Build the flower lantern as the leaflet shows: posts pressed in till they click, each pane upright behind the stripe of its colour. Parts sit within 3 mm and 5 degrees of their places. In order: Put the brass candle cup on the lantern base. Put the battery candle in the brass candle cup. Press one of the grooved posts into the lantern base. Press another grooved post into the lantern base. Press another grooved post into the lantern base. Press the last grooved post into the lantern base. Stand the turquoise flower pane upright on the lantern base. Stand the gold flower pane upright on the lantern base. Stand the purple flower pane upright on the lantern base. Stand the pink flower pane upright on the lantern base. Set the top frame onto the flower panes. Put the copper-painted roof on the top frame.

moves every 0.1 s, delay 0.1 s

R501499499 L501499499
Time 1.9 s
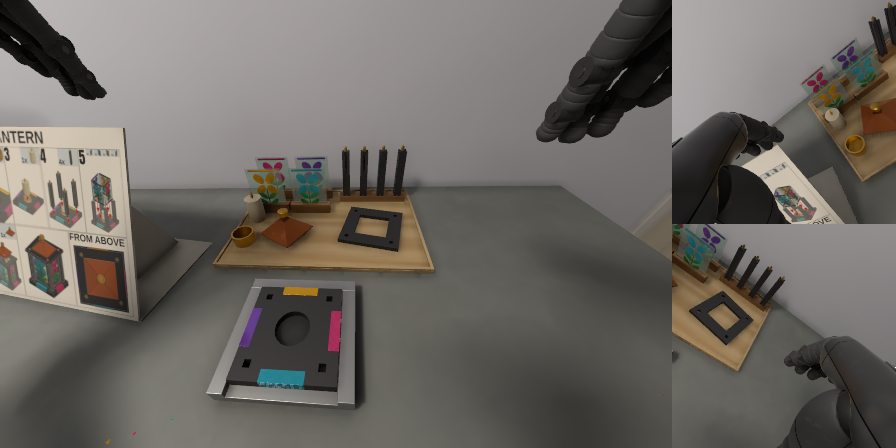C538 R541514279500600500512500599096t515488623i521606624m504606625r487607622l472604602e607501239 L428507312500600500489500401096t515512623i521394624m504394625r487393622l472396602e384515254 E507516

R500496498 L501495497
R500488496501500500500e498497508 L500487495501500500500e503497508
R500479494e497492511 L500478494e505492511
R500473495501500500500e496486509 L500472495501500500500e507485510
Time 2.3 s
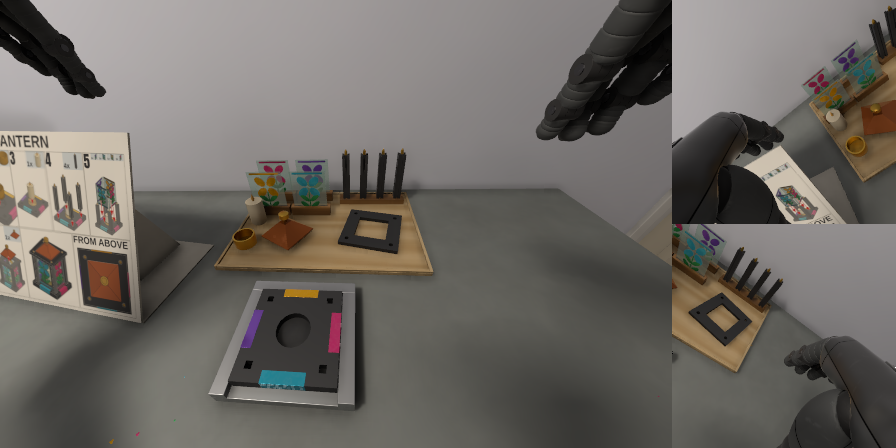C537 R541514280500600501512499599096t515488623i521606624m504606625r487607622l472604602e606504241 L428506313500600501488501401096t515512623i521394624m504394625r487393622l472396602e385518257 E507516

R501471496e494485508 L501470496e510482509
R501474499e495484505 L501473499e508481506
R501478500500500500500e497484502 L501477501e506481502
R501479500e498484500 L501479501e504482500
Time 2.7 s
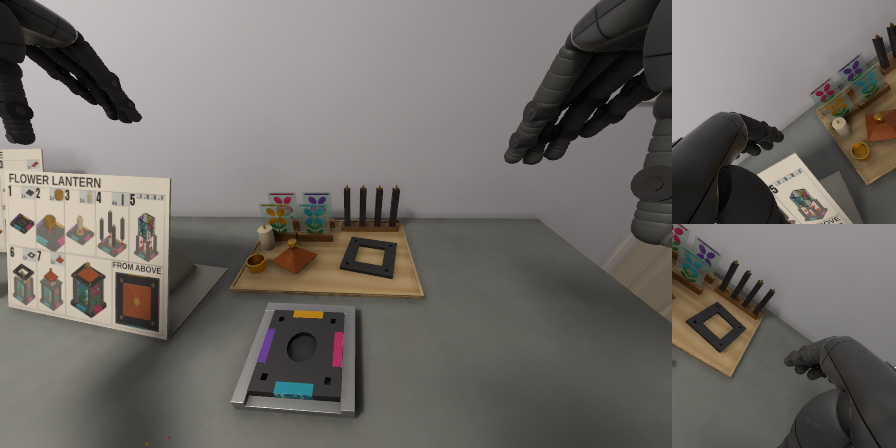C532 R542517289500600501512499599096t515488623i521606624m504606625r487607622l472604602e605512253 L429510322501600501488501401096t515512623i521394624m504394625r487393622l472396602e389526271 E507516

R501478500e497484500 L501478500e505482500
R501480500e497484500 L501480499e504483499
R501481501e498484499 L501480500e504482499
R500480501e498483498 L501480501e504481499
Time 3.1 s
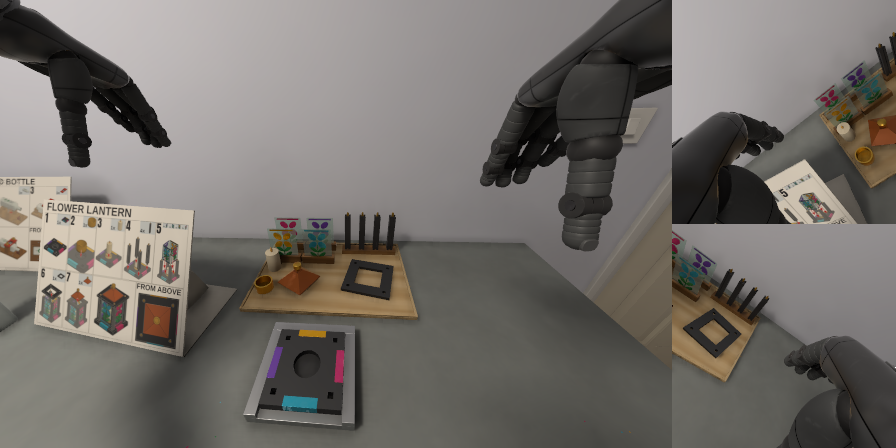C529 R543521297500600501512499599096t515488623i521606624m504606625r487607622l472604602e605516260 L430513330500600501488501401096t515512623i521394624m504394625r487393622l472396602e392529278 E507516

R501483501499500500500e499484498 L501483502e503482498
R501489502e500487498 L501490503499500500500e501487498
R501497502 L501497502
L501500501
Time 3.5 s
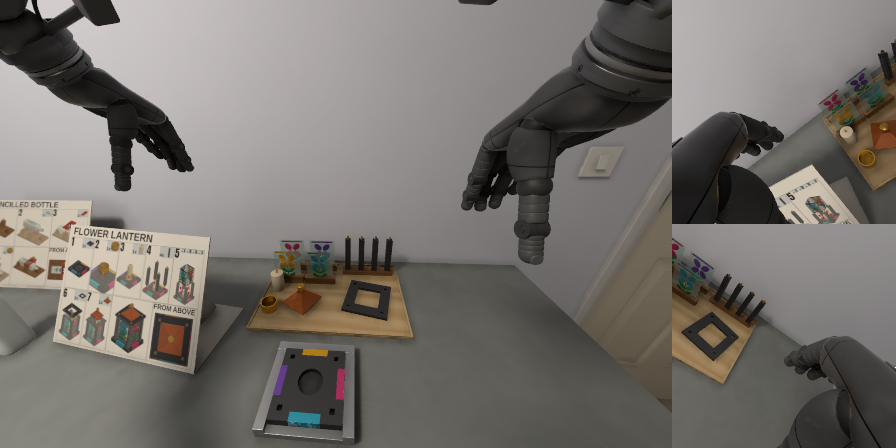C525 R544528306500600500512500599096t515488623i521606624m504606625r487607622l472604602e606523268 L431521340500600500488500401096t515512623i521394624m504394625r487393622l472396602e394535286 E507516

R501500500
hold
hold
hold
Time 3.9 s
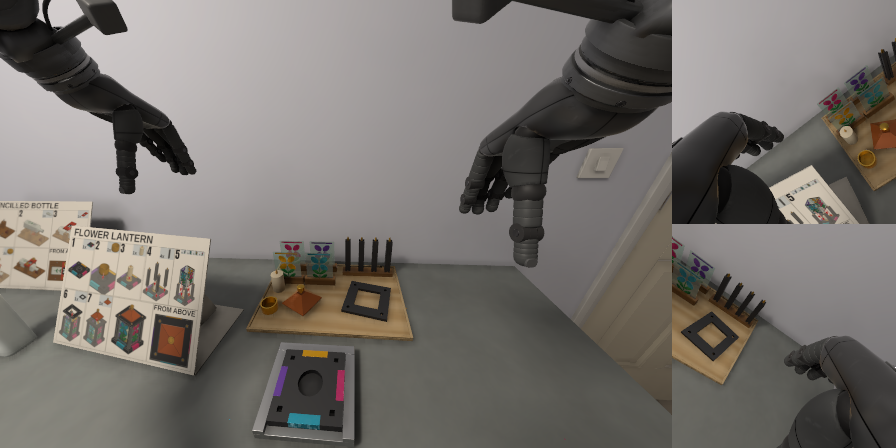C525 R544528306500600500512500599096t515488623i521606624m504606625r487607622l472604602e606523267 L431521340500600500488500401096t515512623i521394624m504394625r487393622l472396602e394535286 E507516

L501498498 B500496494
B502485479
B503473461
B504465450
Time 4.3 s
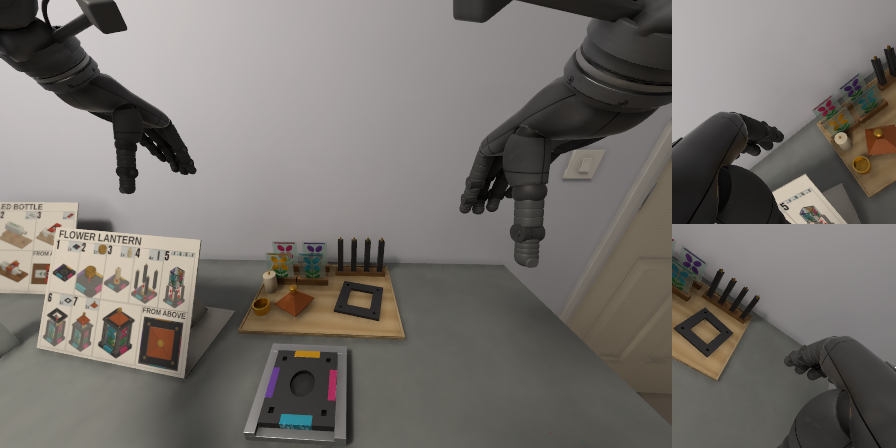C525 R545528306501600500512500599096t515488623i521606624m504606625r487607622l472604602e606523269 L432521340502600500488500401096t515512623i521394624m504394625r487393622l472396602e394535284 E507516

B504465452
B503474464
B501487482
B502491486
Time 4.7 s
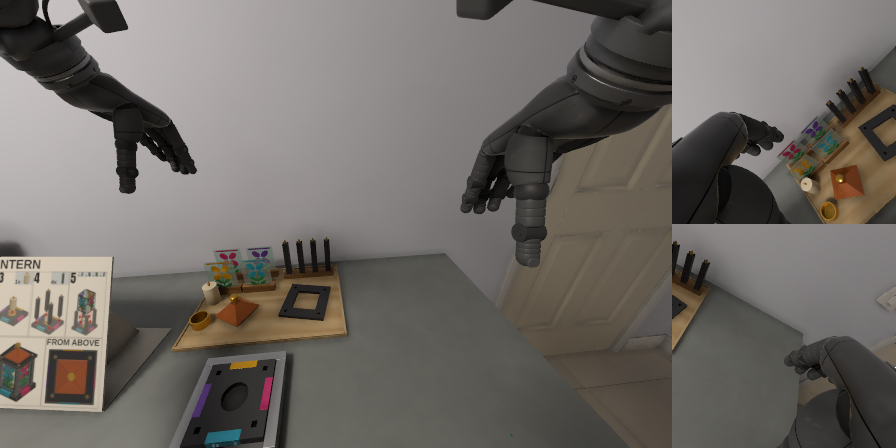C525 R544529306499600500512500599096t515488623i521606624m504606625r487607622l472604602e602523268 L431520340499600500488500401096t515512623i521394624m504394625r487393622l472396602e390535285 E507516

B505484475
B508472459
B510465450
B509467454
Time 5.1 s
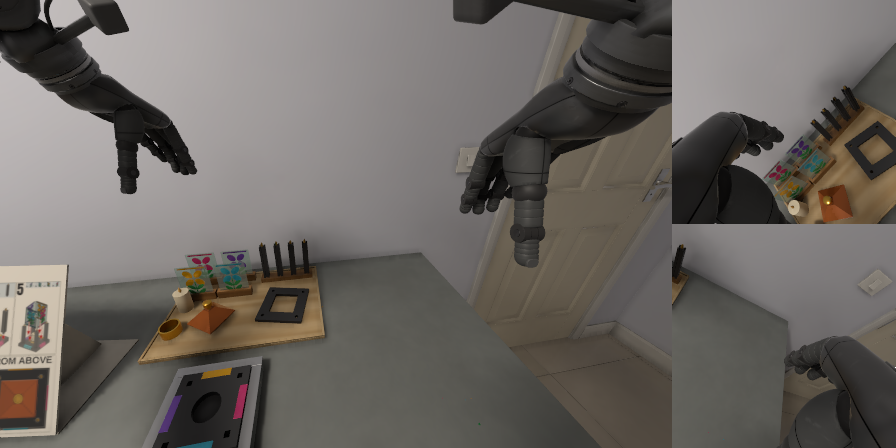C525 R546528306501600500512500599096t515488623i521606624m504606625r487607622l472604602e606523269 L433521341502600500488500401096t515512623i521394624m504394625r487393622l472396602e394535284 E507516

B507478469
hold
hold
hold
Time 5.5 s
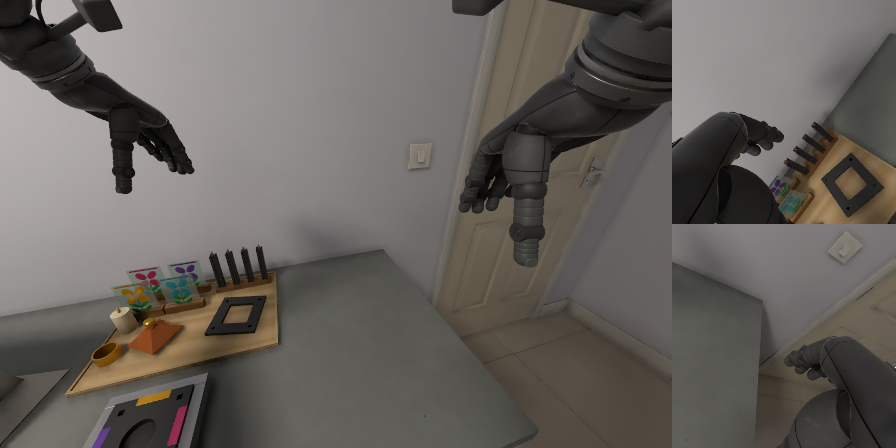C525 R544529306499600500512500599096t515488623i521606624m504606625r487607622l472604602e602522267 L431520340499600500488500401096t515512623i521394624m504394625r487393622l472396602e390535285 E507516

hold
hold
hold
hold
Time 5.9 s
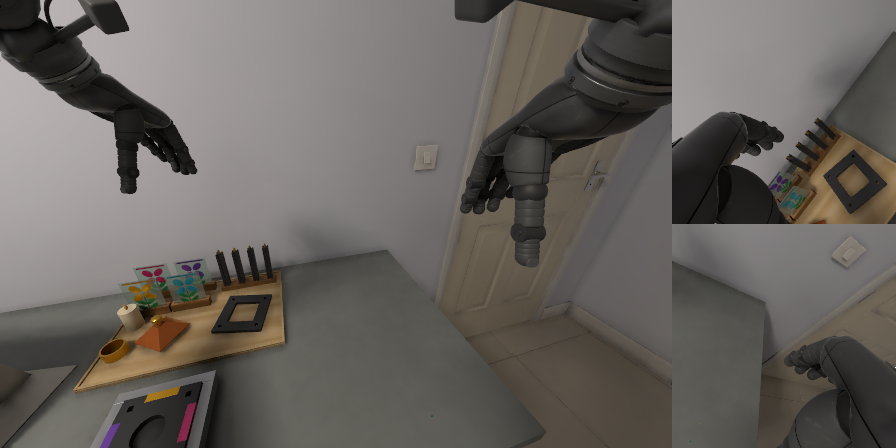C525 R545528306500600500512500599096t515488623i521606624m504606625r487607622l472604602e606523267 L432521340500600500488500401096t515512623i521394624m504394625r487393622l472396602e394535286 E507516

hold
hold
hold
hold
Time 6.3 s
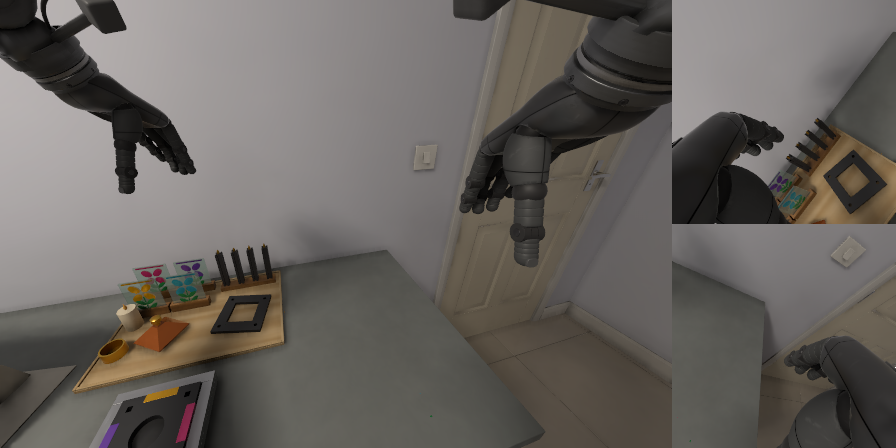C525 R544528306500600500512500599096t515488623i521606624m504606625r487607622l472604602e606523268 L431521340501600500488500401096t515512623i521394624m504394625r487393622l472396602e395535286 E507516

E512505
E538516
E572530
E600542
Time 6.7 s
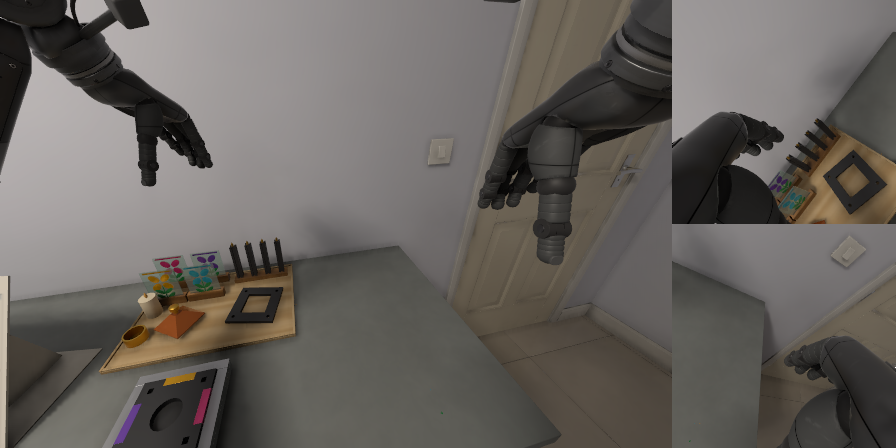C527 R551528303500600500521500598096t515488623i521606624m504606625r487607622l472604602e609522259 L441520346500600500479500402096t515512623i521394624m504394625r487393622l472396602e399534295 E512518

E612547
E604544
E578533
hold
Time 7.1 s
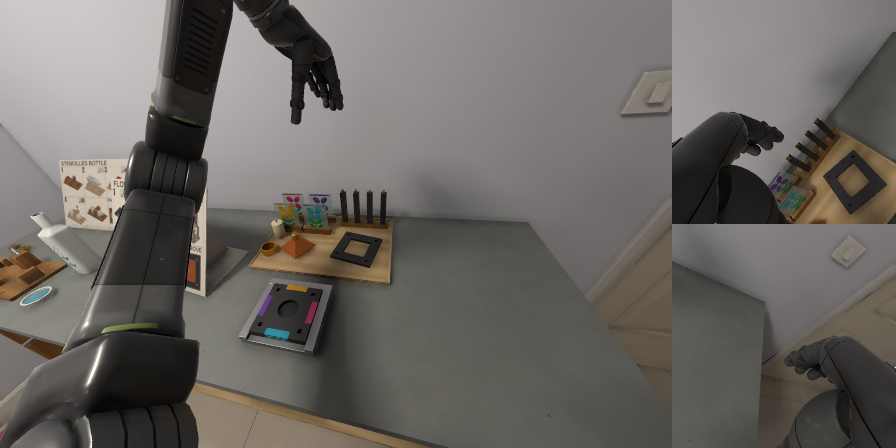C536 R579524275500600500561500579096t515488623i521606624m504606625r487607622l472604602e613519211 L499517362500600500439500421096t515512623i521394624m504394625r487393622l472396602e439531333 E538529

hold
hold
hold
hold
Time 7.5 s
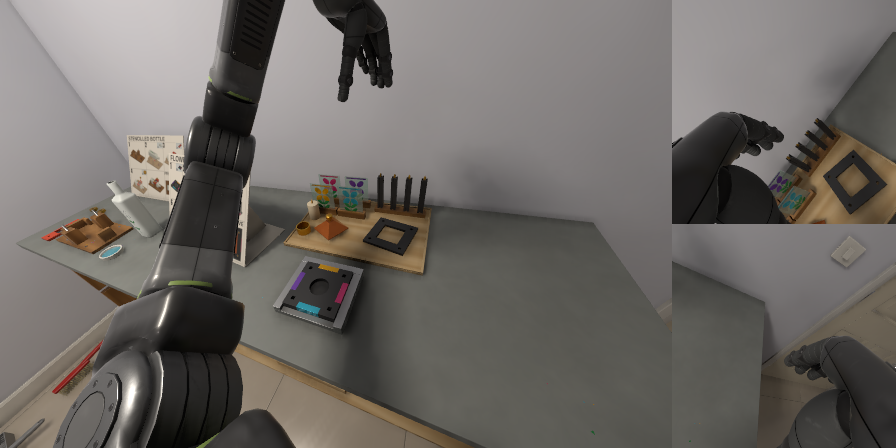C538 R584524267500600500569500572096t515488623i521606624m504606625r487607622l472604602e610518199 L513516362500600500431500428096t515512623i521394624m504394625r487393622l472396602e451530340 E544531

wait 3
Li501500500r500507501l500501500
Li502500500m501500500r500533498l502518507
Lm502500500r502561474l505549500
Li502500500r502555453l507562474
Lr504531452l505544455
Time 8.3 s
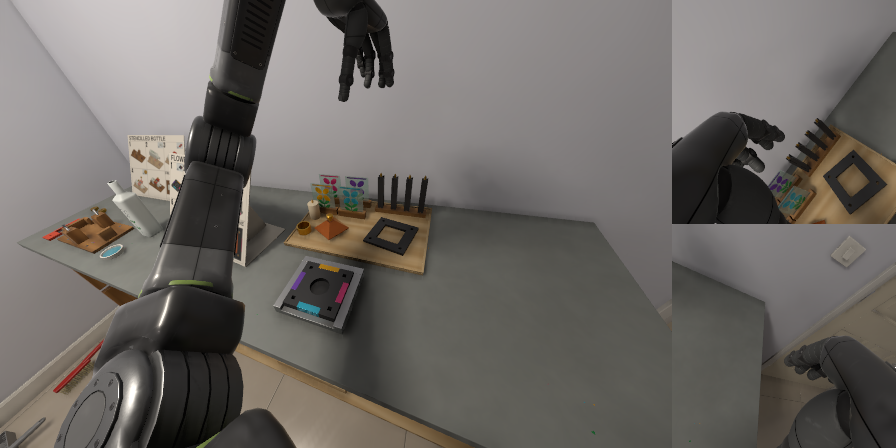C538 R584524267500600500569500572096t515488623i521606624m504606625r487607622l472604602e610518199 L513516362500600500431500428096t515512623i523395624m505394625r486430618l473417609e451530340 E544531

Lr502505472l503515461
Lr500501488l501500480
Lr500500495
Ll501500496e497498499
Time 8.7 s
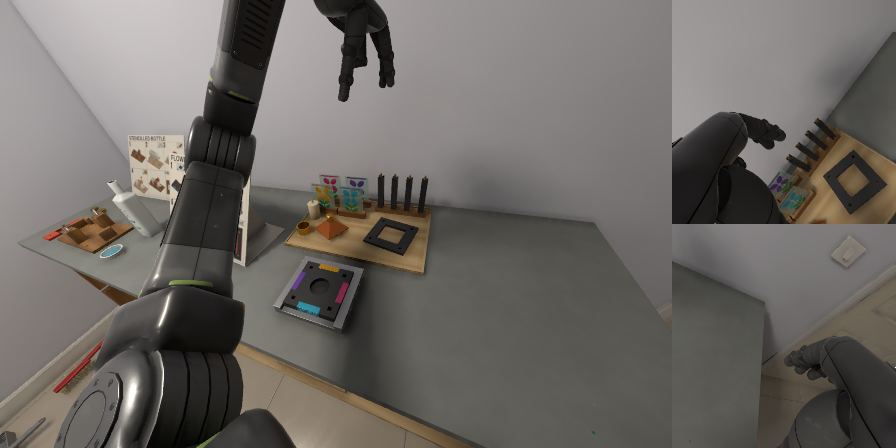C538 R584524267500600500569500572096t515488623i521606624m504606625r487607622l472604602e610518199 L513516362500600500431500428096t515512623i524395624m506394625r490459570l478461565e451530340 E544531

Ll500500498e492494497
Lr500500499e485489494
Le484488493
Le484487492
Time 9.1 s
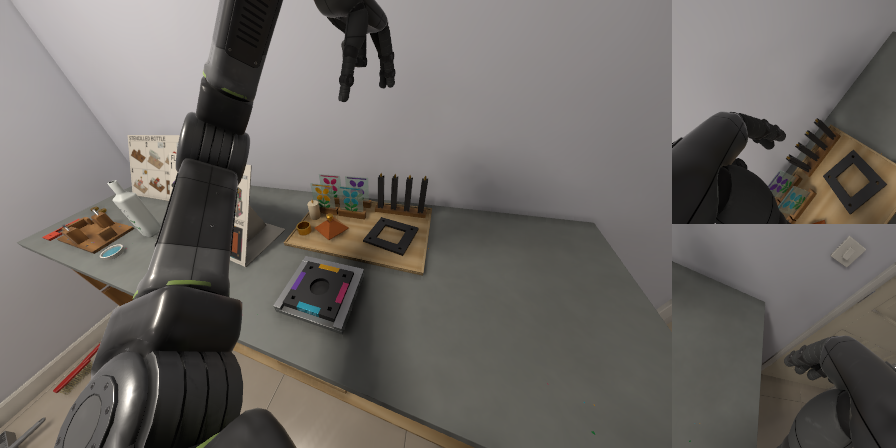C538 R584524267500600500569500572096t515488623i521606624m504606625r487607622l472604602e610518199 L513516362500600500431500428096t515512623i524395624m506394625r490460566l479461560e448528339 E544531

Le486487492
Le486487491
Le488487491
Le489488491
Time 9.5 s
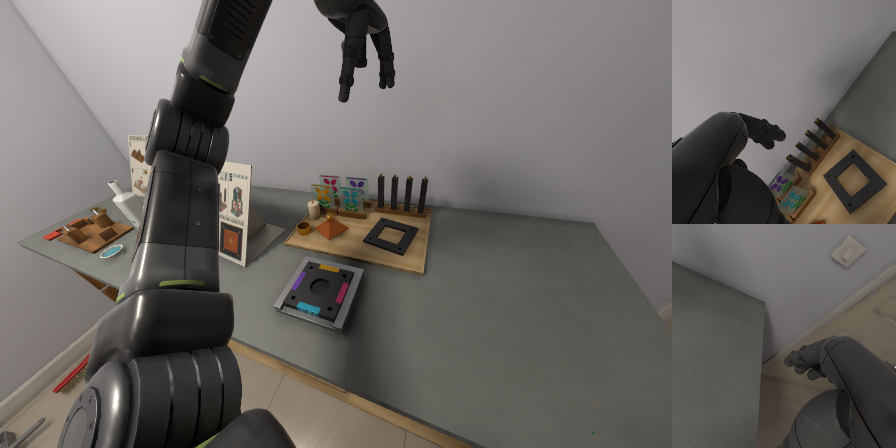C538 R584524267500600500569500572096t515488623i521606624m504606625r487607622l472604602e610518199 L513516362500600500431500428096t515512623i524395624m506394625r490460566l479461560e442523335 E544531

Le490488491
hold
hold
hold
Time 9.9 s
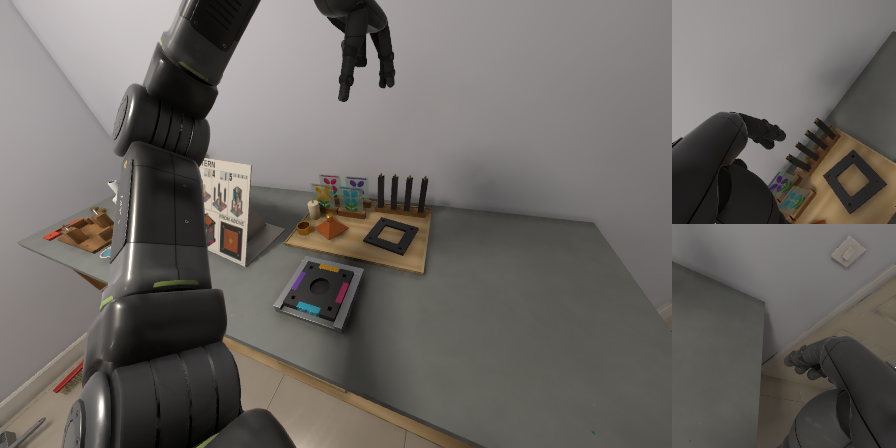C538 R584524267500600500569500572096t515488623i521606624m504606625r487607622l472604602e610518199 L513516362500600500431500428096t515512623i524395624m506394625r490460566l479461560e438518332 E544531

L495502503500498500500t500498501i500505501m500502500
L488507507500496500500t500493501i500511501m500508500
L479520512500493500500t500489501i500514501m500512500e480515501
L473534517500491500500t500488501i500512500m500512500e472523501
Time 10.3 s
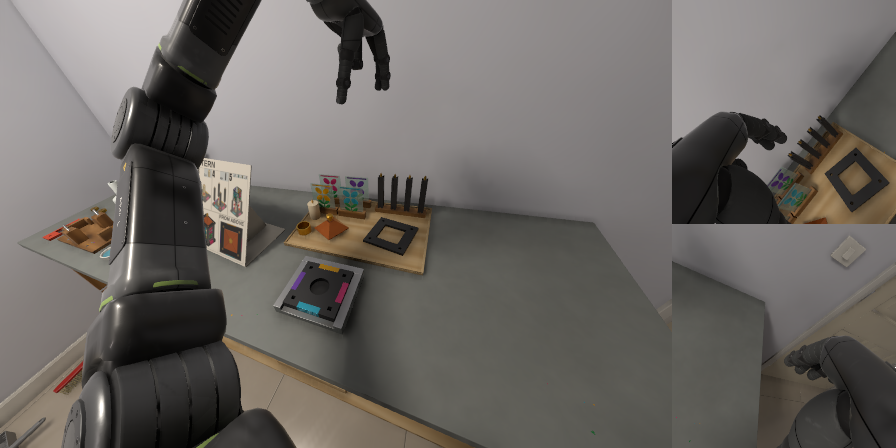C538 R584524267500600500569500572096t515488623i521606624m504606625r487607622l472604602e610518199 L511518363500600499433500426096t515510624i524400625m506397625r490460566l479461560e436520332 E544531

L469544521500489500500t500488500i500509500m500512500e467530500
L467548522500488500500t500494500i500504500m500505500
L467550521500488500500t500495500i500503500m500505500
L468549520501488500500t500496500m500502500
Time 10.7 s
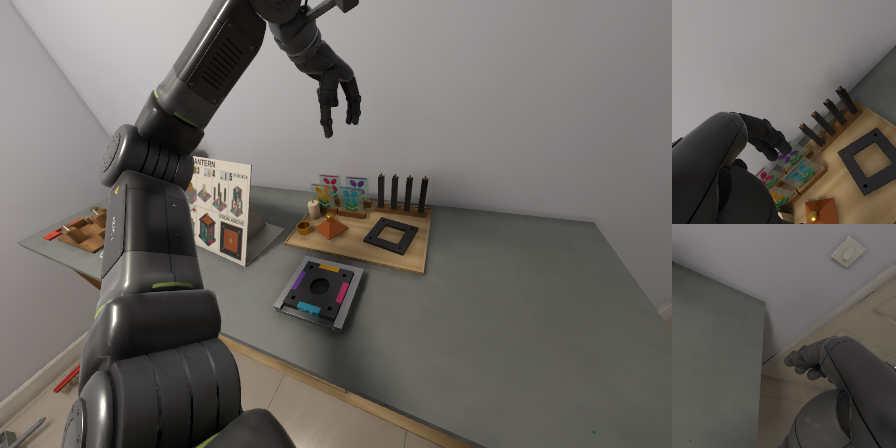C538 R584524267500600500569500572096t515488623i521606624m504606625r487607622l472604602e610518199 L501532371501600499443500418069t515496625i524413626m506410625r490460566l479461560e423531332 E544531

L469549520501488501500t500485500i499507500m500507500r500499498l500500498
L469550521500488501500t500498500i500501500m500501500r500499500l501500500
L470549521500488500500i500499500m500501500r500500501
L470549520500488500500l500500501
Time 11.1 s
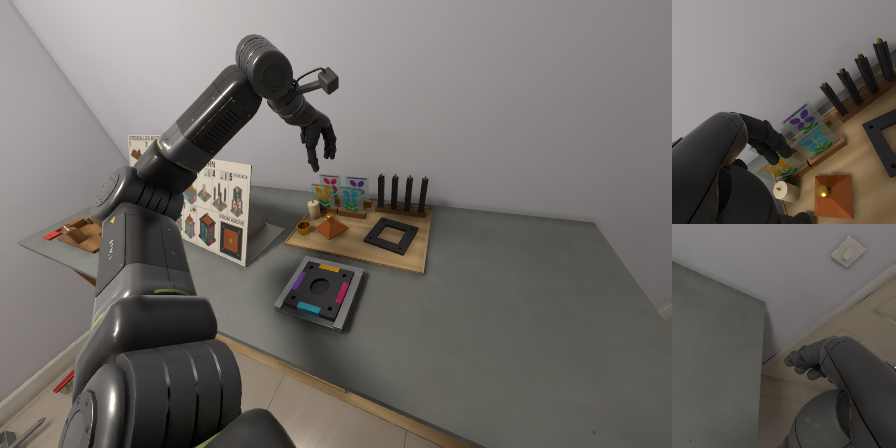C538 R584524267500600500569500572096t515488623i521606624m504606625r487607622l472604602e610518199 L486556381500600500460500408054t515486625i523418626m506416625r490459565l479461558e413544329 E544531

L470548519500488500500
L472546518500489500500
L473545518501489500500
L474544517501489500500
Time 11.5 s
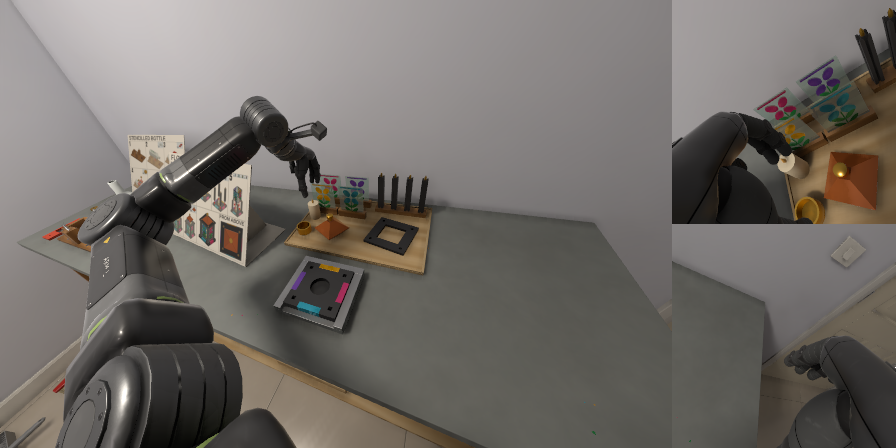C538 R584524267500600500569500572096t515488623i521606624m504606625r487607622l472604602e611518199 L475575389500600499475499403061t515491625i524415626m506415625r490460566l478461560e405553324 E544531

L476543516501490500500
L478540514500491500500
L484533509500493500500
L490523505501495500500
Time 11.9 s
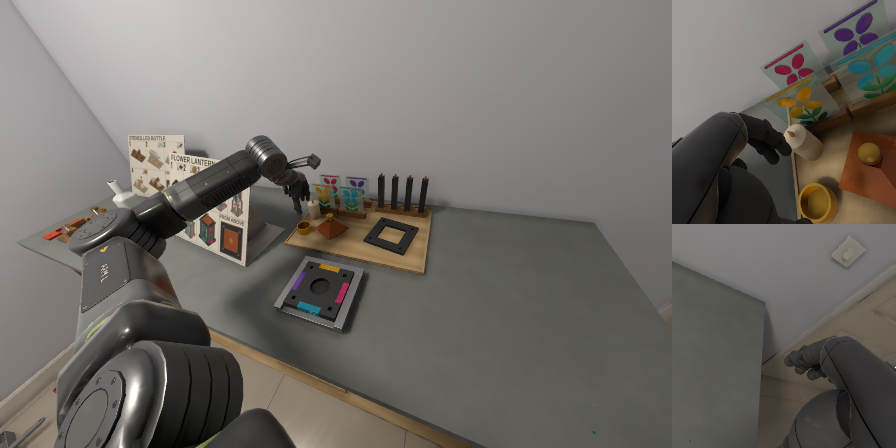C538 R584524267500600500569500572096t515488623i521606624m504606625r487607622l472604602e611518199 L463596397500600500491500400061t515492624i524415626m506415625r490460566l478461560e401557321 E544531

L497511501501497501500
L499503500
L501499499500500500500
hold
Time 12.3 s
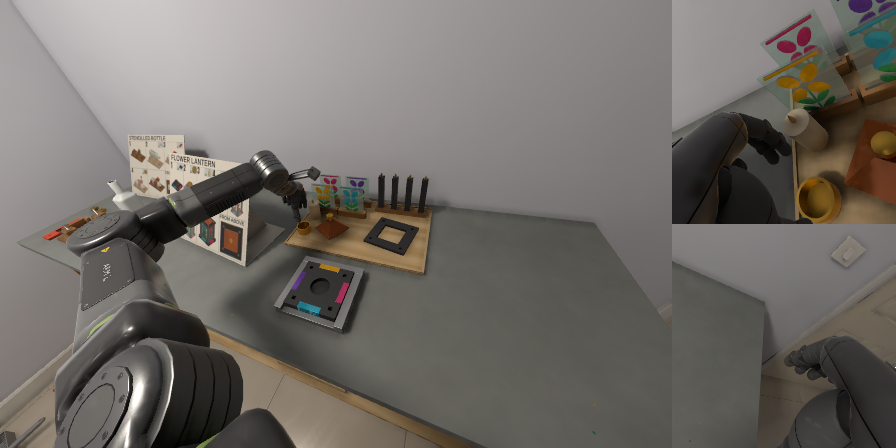C538 R584524267500600500569500572096t515488623i521606624m504606625r487607622l472604602e611518199 L461602399500600500496500400061t515492625i524415626m506415625r490460566l478461560e401558321 E544531

hold
L500505497
L499513496
L499521496
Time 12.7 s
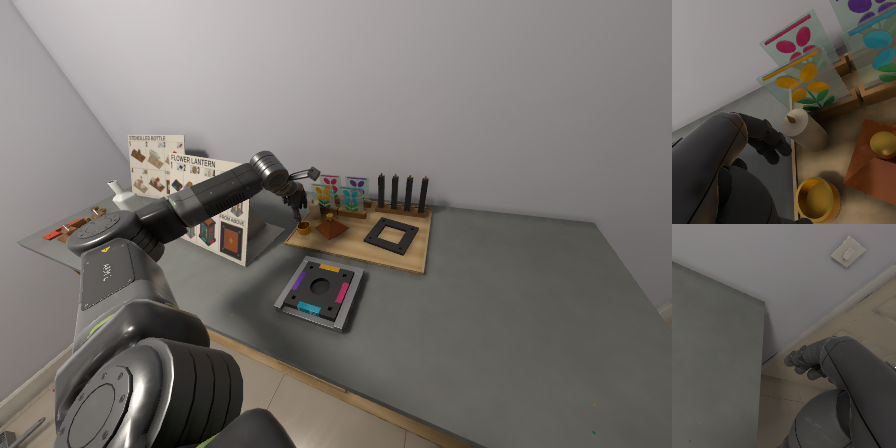C538 R584524267500600500569500572096t515488623i521606624m504606625r487607622l472604602e611518199 L461603399500600500496500400061t515492624i524415626m506415625r490460566l478461560e401558321 E544531

L499524496
L500523497
L500518498
L500509499
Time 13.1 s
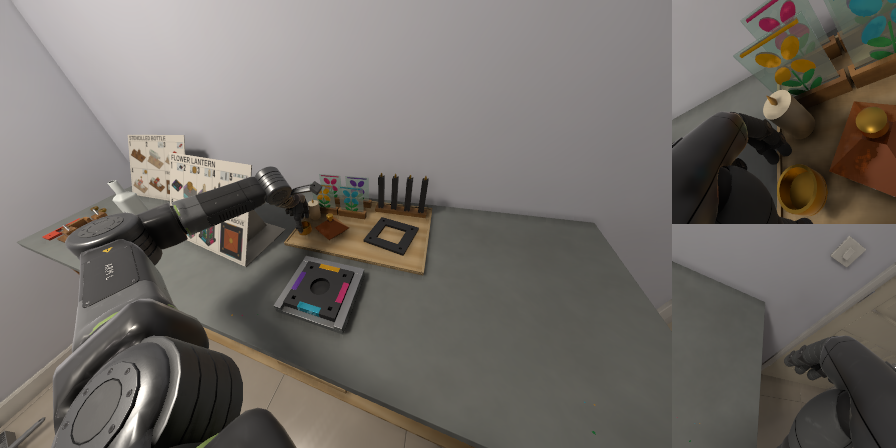C538 R584524267500600500569500572096t515488623i521606624m504606625r487607622l472604602e611518199 L460613397500600500496500400061t515492624i524415626m506415625r490460566l478461560e400558320 E544531

hold
hold
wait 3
L500497498
hold
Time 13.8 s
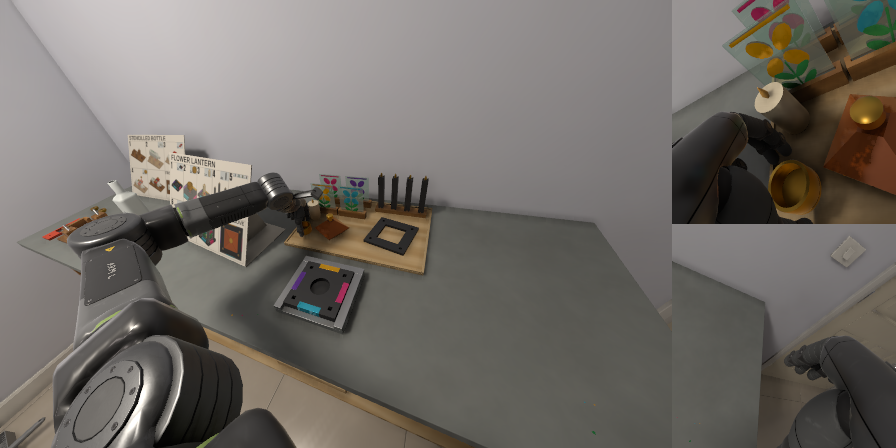C538 R584524267500600500569500572096t515488623i521606624m504606625r487607622l472604602e611518199 L460616397500600500496500400061t515492625i524415626m506415625r490460566l478461560e400558320 E544531

hold
hold
L500498499t500495500i500504500m500505500
Lt500489500i500510500m500511500
Lt500488500i500511500m500512500
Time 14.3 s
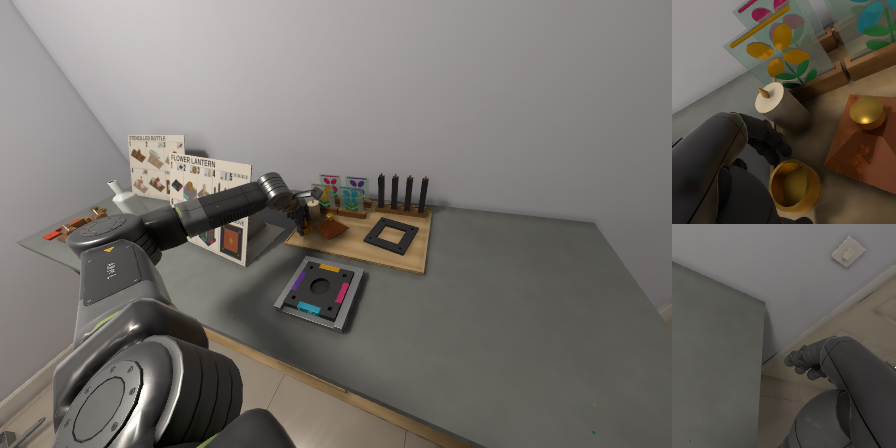C538 R584524267500600500569500572096t515488623i521606624m504606625r487607622l472604602e611518199 L460615397500600500496500400057t515489625i524417626m506418625r490460566l478461560e400558320 E544531

Lt500489500i500511500m500511500
Lt500498499i500501499m500501499r500500499
Lt500491498i499503499m500503498r500500497l501500498
Lt501484497i499506499m500505498
Lt501484497i499507499m500507498r500500497l501500497
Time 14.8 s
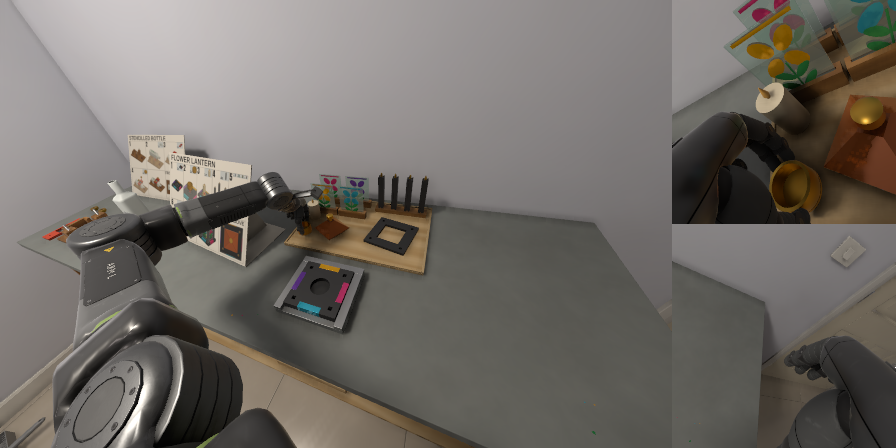C538 R584524267500600500569500572096t515488623i521606624m504606625r487607622l472604602e611518199 L460615397500600500496500400043t515483624i524424625m506425625r490460565l479461559e400558320 E544531

Lt501483497i499510499m500509498r500500497
Lm500510498r500500497l501500497
L500493498500501500500r500500497
L500484497500504500500m500509498r500500497l500500498
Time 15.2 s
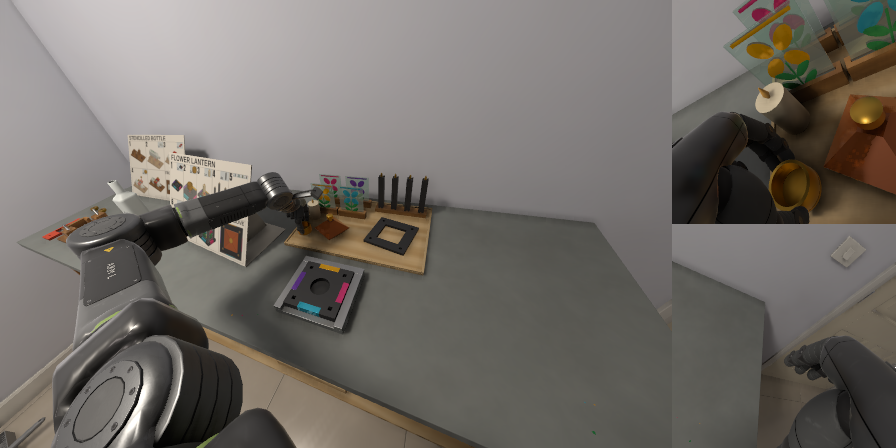C538 R584524267500600500569500572096t515488623i521606624m504606625r487607622l472604602e611518199 L460615397500600500496500400041t515481624i524425626m506426625r490460561l479461555e400558320 E544531

L498476492500510500500i499509498l500500498
L493472482500518500500r500499497l500500498
L490474473500524500500
L489479466501527500500e478513469
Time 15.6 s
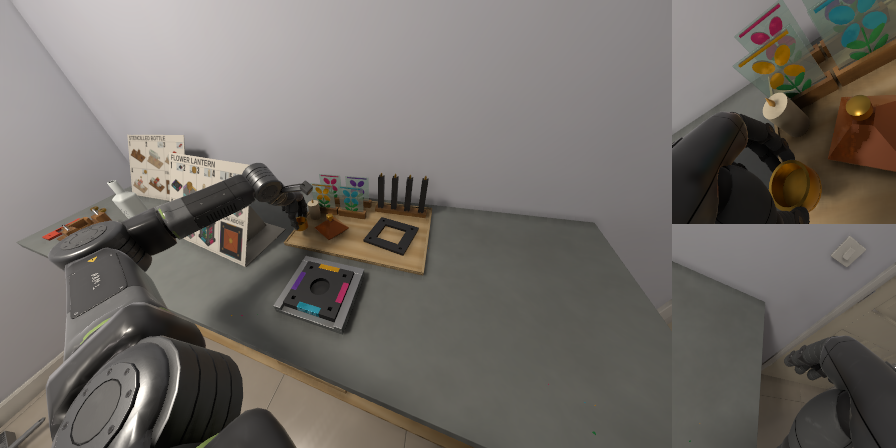C538 R584524267500600500569500572096t515488623i521606624m504606625r487607622l472604602e610518199 L458606392500600500478500403041t515482624i524425625m506426625r491460558l479461553e396559316 E544531

L493485463500528500500r499499499l500499499e481515471
L500489461500528500500e485514475
L507492460499528500500
L511495460499527500500r500499499l500499499
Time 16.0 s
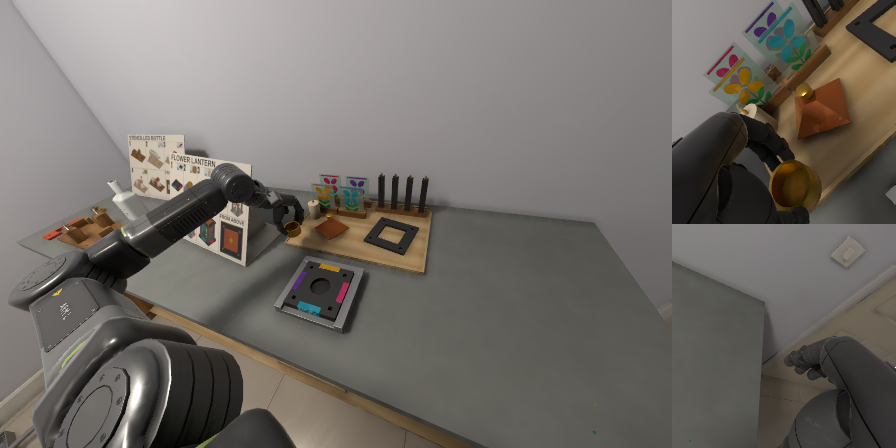C538 R584523267500600500569500572096t515488623i521606624m504606625r487607622l472604602e611518199 L457601378500600501442501419041t515482624i524425625m506426625r490459557l479460552e389565304 E544531

L514497461499527500500
L517498462499527500500
L519499463499528500500e499505497
L520500464499528499500e500504500
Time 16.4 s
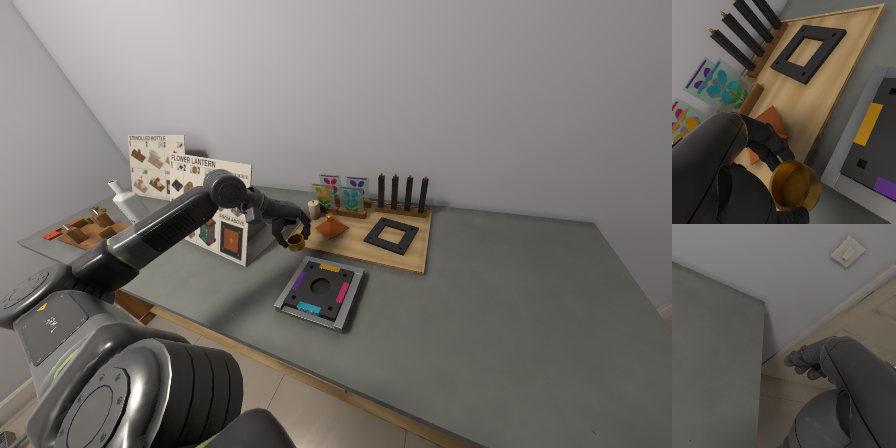C538 R584524267500600500569500572096t515488623i521606624m504606625r487607622l472604602e611518199 L463600362500600500415500447041t515482624i524425625m506426625r490458556l478459551e386567299 E544531

L521501464499527499500e502501503
L521501464500527500500e504501506
L521502464500527500500
L520505465499527500500
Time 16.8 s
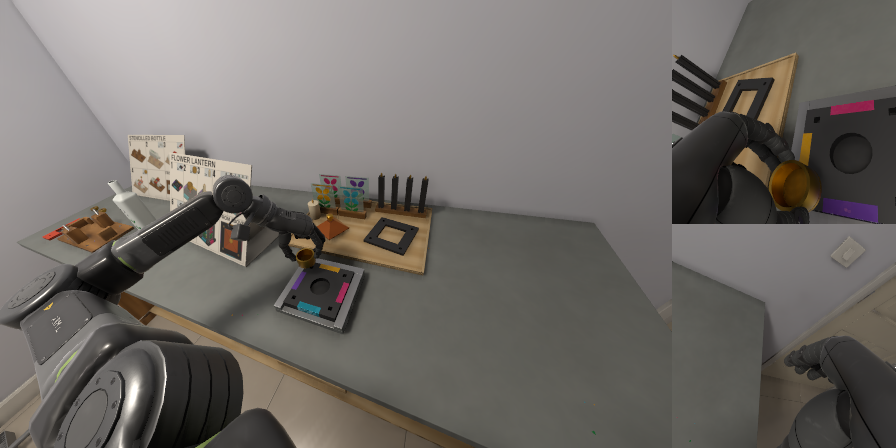C538 R584524267500600500569500572096t515488623i521606624m504606625r487607622l472604602e611518199 L471601347500600501401500484041t515482624i524425625m506426625r490458556l478459551e387568300 E544531

L518508469499525500500
L514511477500521500500
L509510485500515500500
L504505493
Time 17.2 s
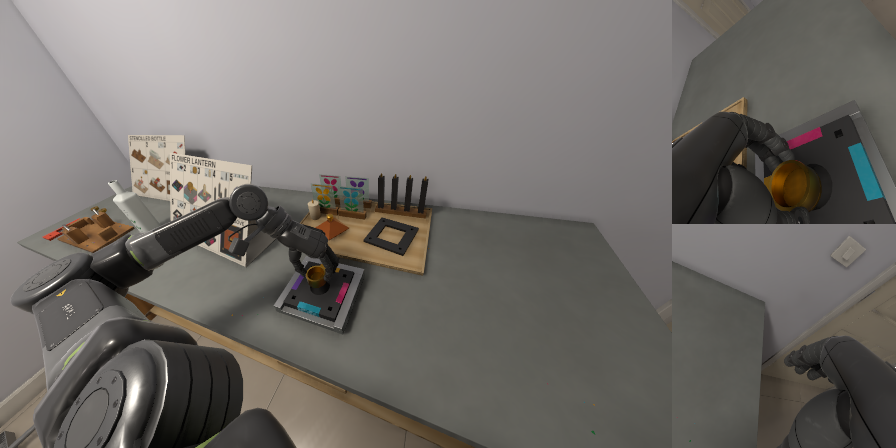C538 R584524267500600500569500572096t515488623i521606624m504606625r487607622l472604602e611519199 L477605337500600501401500515041t515482624i524425625m506426625r490458556l478459551e388566304 E544531

L501500497499502500500
hold
L500498499500500500500
L500499500
L500501500501500499500
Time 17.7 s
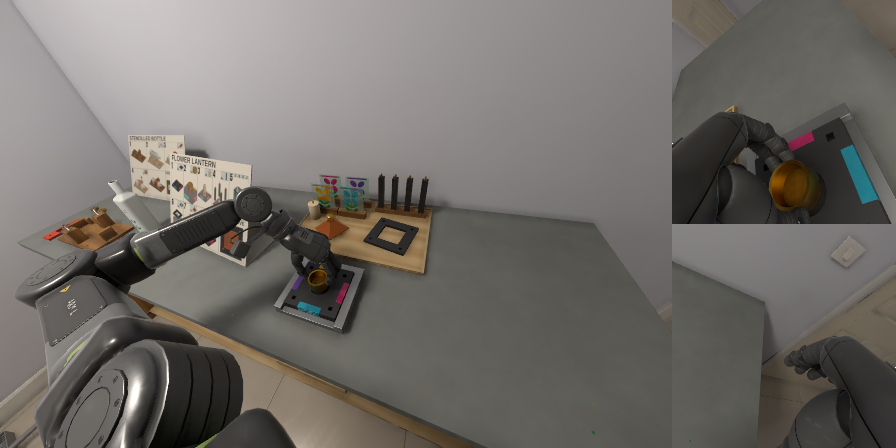C538 R584524267500600500569500572096t515488623i521606624m504606625r487607622l472604602e611518199 L478607335500600500402500522041t515482624i524425625m506426625r490458556l478459551e389565305 E544531

L500503499501500498500
L500503499
L500504499
L500504500
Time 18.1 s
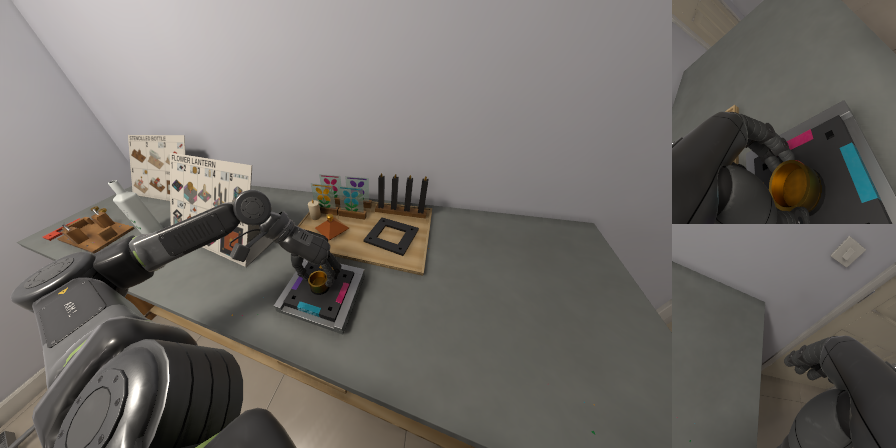C538 R584524267500600500569500572096t515488623i521606624m504606625r487607622l472604602e611518199 L478608335502600501402502522041t515482624i524425625m506426625r490458556l478459551e389566304 E544531

L500504499
L500504499
L500504499
L500503499
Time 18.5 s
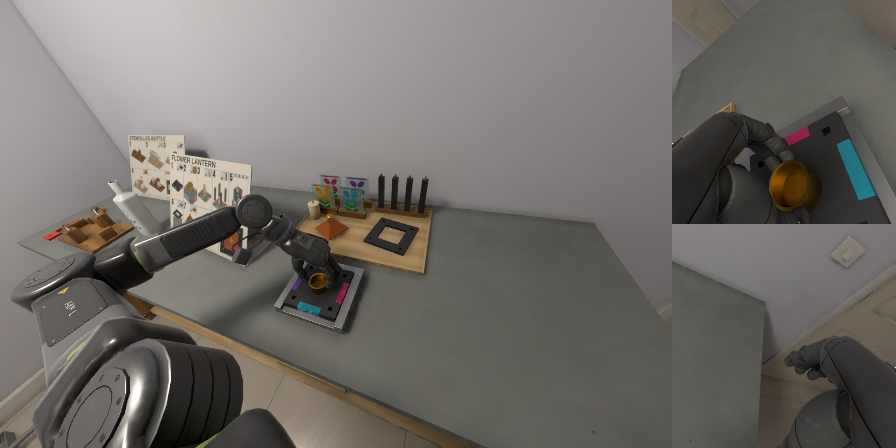C538 R584524267500600500569500572096t515488623i521606624m504606625r487607622l472604602e611519199 L478610335502600501402502522041t515482624i524425625m506426625r490458556l478459551e388566304 E544531

L501503499
L501502499
hold
hold
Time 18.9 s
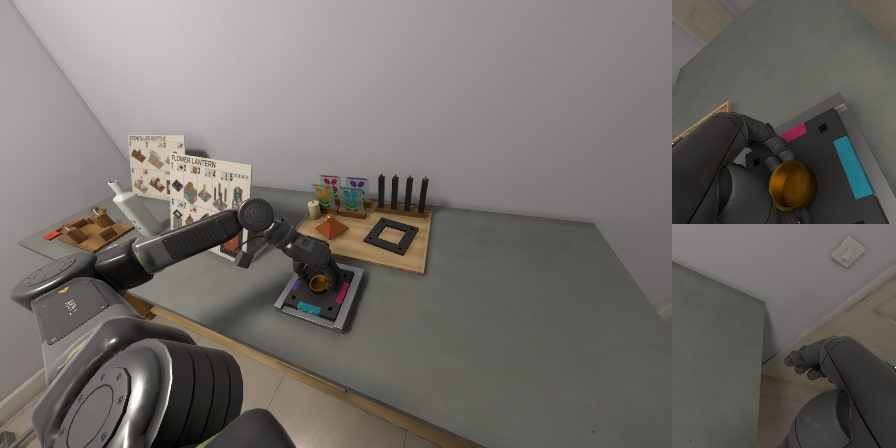C538 R584524267500600500569500572096t515488623i521606624m504606625r487607622l472604602e611519199 L478612335502600501402502522041t515482624i524425625m506426625r490458556l478459551e388566304 E544531

L500499499t501490499i500505500m500505499
Lt500499500i500501500m500501500
Lt500501500i500499500m500499500
Lt500501500i500499500m500498500
Lt500502500i500498500m500498500
Lt500503500i500497500m500498500
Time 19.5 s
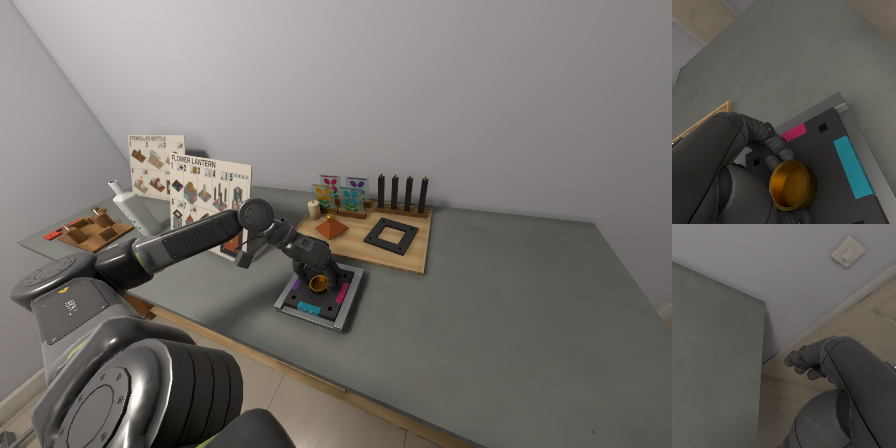C538 R584524267500600500569500572096t515488623i521606624m504606625r487607622l472604602e611518200 L478612336502600501402502522045t515484624i524423626m506423626r490458556l478459551e388566304 E544531

Lt500506500i500494500m500494500r500501502l500501502
Lt500505500r500502506l500502505
Lt500503500i500497500r500501506l500501504
hold
Lr500500502l501500502
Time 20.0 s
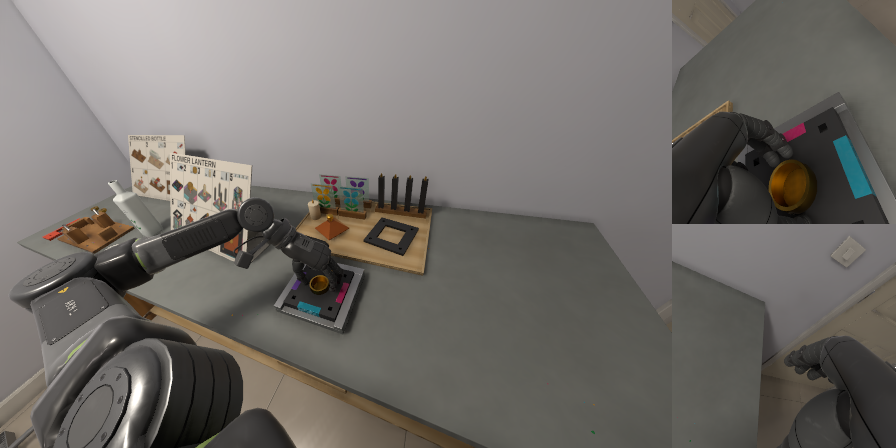C538 R584524267500600500569500572096t515488623i521606624m504606625r487607622l472604602e611518200 L478612336502600501402502522056t515489624i524418626m506418626r490460561l478461555e388566304 E544531

Lr500500502
L500498499r500500502
L500497499r500500502l500500502
L501492499r500500502e499503499
L501484499l500500502e501504501
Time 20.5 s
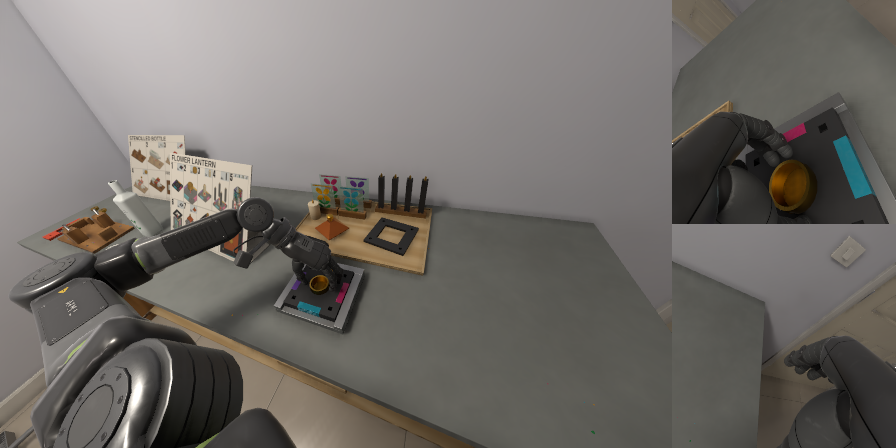C538 R584524267500600500569500572096t515488623i521606624m504606625r487607622l472604602e611519200 L478612335502600501402502522057t515489624i524418626m506418626r490460564l479461557e388566304 E544531

L498478503500495500500r500500501
L494477512500485500500
L490480520500477500500
L487485525500474500500
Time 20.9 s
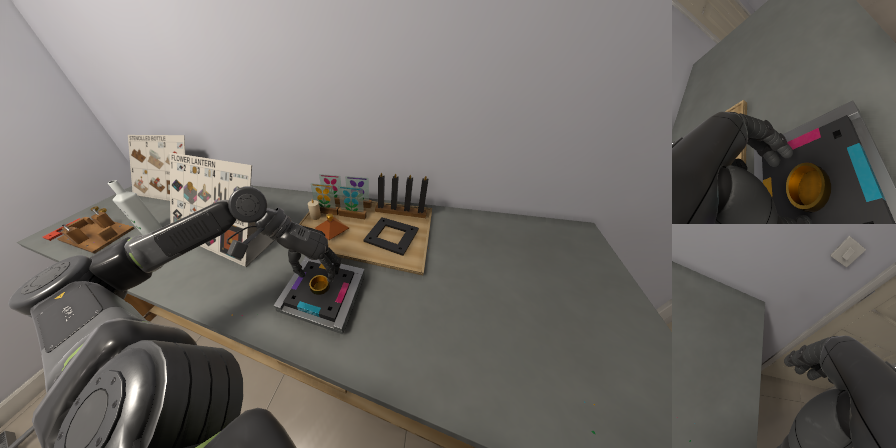C538 R584524267500600500569500572096t515488623i521606624m504606625r487607622l472604602e611518199 L477605337502600501401502516057t515489624i524418626m506418626r490460566l478461559e388567303 E544531

L486489528500474501500
L486491529500474501500e498504495
L486492529500473500500
L486493529500473500500
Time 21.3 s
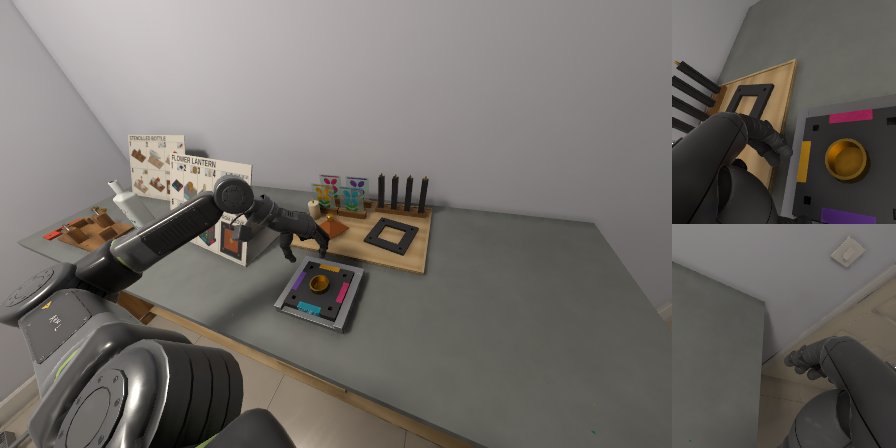C538 R584524267500600500569500572096t515488623i521606624m504606625r487607622l472604602e611518200 L471600349501600501403501475057t515489624i524418626m506418626r490460566l478461559e386568300 E544531

L486494530500473501500
L488494530500474501500
L490494531500474500500
L491494531500474500500e506495511
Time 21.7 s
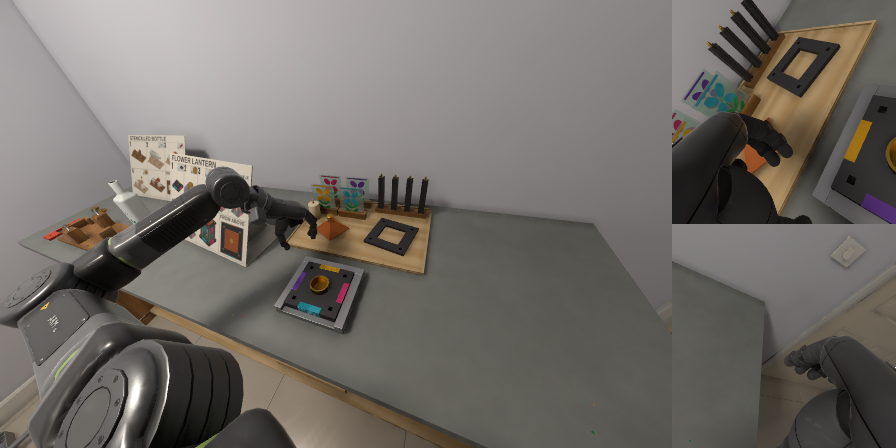C538 R584524267500600500569500572096t515488623i521606624m504606625r487607622l472604602e611519200 L465598362500600500420501440057t515489624i524418626m506418626r490460566l478461559e387567301 E544531

L493494532500473501500e508495515
L495494532500473501500e512492519
L498493533501473500500e513490520
L500493532501473500500e515489523
